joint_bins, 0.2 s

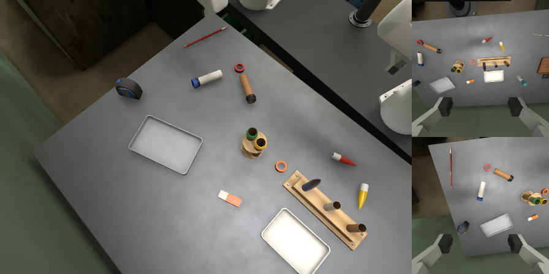R joints 18 -8 5 115 5 76 24, 523 -149 1158, -6 5 -100, 5 100 5, 80. L joints 4 -29 6 120 3 89 8, 447 282 1256, 0 0 -100, 1 100 0, 80. Camera 797 242 1591, -19 -29 -94, -77 64 -4

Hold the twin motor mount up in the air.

123 148 121 112 161 145 134 255 130 136 133 135 130 113 133 255
